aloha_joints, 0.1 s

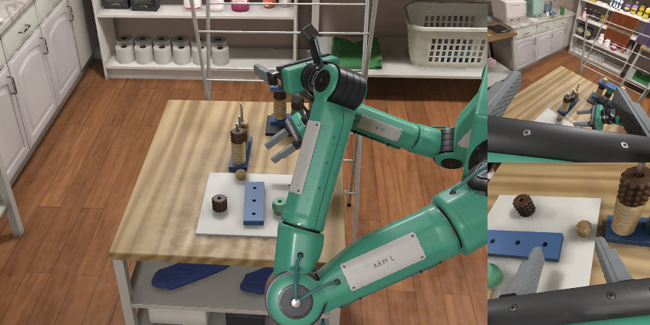R joints 17 24 -15 107 -139 60 -12, 660 -184 102, 69 47 -55, 57 -82 0, 62. L joints 63 36 -24 134 -121 77 32, 523 105 536, 71 -67 -20, -68 -73 2, 110. Torso joints 723. Base. Camera 136 1229 1135, 32 -75 -58, -93 -38 -3
[1.106, 0.622, -0.410, 2.340, -2.114, 1.340, 0.566, 1.00, 0.291, 0.414, -0.267, 1.873, -2.426, 1.042, -0.212, 0.56, 0.723, 0.000, 0.000, 0.000]

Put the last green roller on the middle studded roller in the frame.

[1.105, 0.622, -0.410, 2.340, -2.114, 1.339, 0.565, 1.00, 0.257, 0.383, -0.311, 1.949, -2.465, 1.081, -0.196, 0.56, 0.723, 0.000, 0.000, 0.000]
